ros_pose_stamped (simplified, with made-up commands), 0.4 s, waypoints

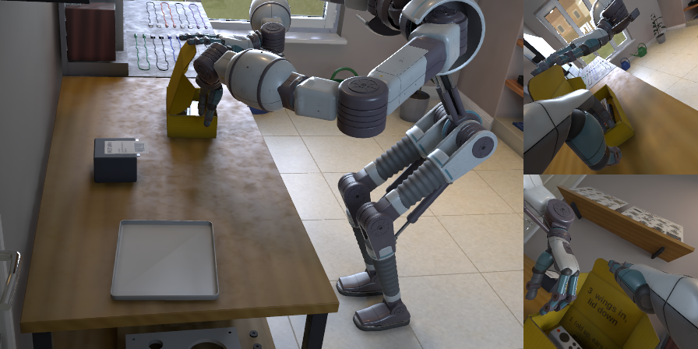R 697 -100 932, 67 16 -73, 70 18 69, 35, tips 72 128 92, 38 177 120, 6 189 126. L 717 61 849, 8 -10 -99, 9 99 -9, 41, tips 21 -27 153, 30 -89 154, 6 -88 154. Base. Camera 1028 1817 1633, -24 -85 -48, -97 22 9
right_pose: {position: {x: 0.6972, y: -0.1003, z: 0.9322}, orientation: {x: 0.571, y: 0.733, z: 0.289, w: 0.230}}
right_gripper: {position: 0.0348}
right_thumb: {thumb_x: 0.0721, thumb_y: 0.1277, thumb_z: 0.0919}
right_index: {index_x: 0.0382, index_y: 0.1767, index_z: 0.1197}
right_middle: {middle_x: 0.0063, middle_y: 0.1893, middle_z: 0.1262}
left_pose: {position: {x: 0.7173, y: 0.0607, z: 0.8490}, orientation: {x: 0.044, y: 0.997, z: -0.047, w: 0.041}}
left_gripper: {position: 0.0409}
left_thumb: {thumb_x: 0.0211, thumb_y: -0.0272, thumb_z: 0.1533}
left_index: {index_x: 0.0297, index_y: -0.0889, index_z: 0.1543}
left_middle: {middle_x: 0.0057, middle_y: -0.0881, middle_z: 0.1535}
base: {forward: 0.0000, left: 0.0000, turn_left: 0.000}

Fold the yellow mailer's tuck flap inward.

right_pose: {position: {x: 0.7228, y: -0.0922, z: 0.9182}, orientation: {x: 0.543, y: 0.695, z: 0.370, w: 0.293}}
right_gripper: {position: 0.0336}
right_thumb: {thumb_x: 0.0721, thumb_y: 0.1277, thumb_z: 0.0920}
right_index: {index_x: 0.0382, index_y: 0.1733, index_z: 0.1230}
left_pose: {position: {x: 0.7181, y: 0.0619, z: 0.8390}, orientation: {x: 0.043, y: 0.997, z: -0.045, w: 0.040}}
left_gripper: {position: 0.0422}
left_thumb: {thumb_x: 0.0212, thumb_y: -0.0271, thumb_z: 0.1533}
left_index: {index_x: 0.0296, index_y: -0.0888, index_z: 0.1543}
left_middle: {middle_x: 0.0057, middle_y: -0.0892, middle_z: 0.1546}
base: {forward: -0.0001, left: 0.0000, turn_left: 0.000}
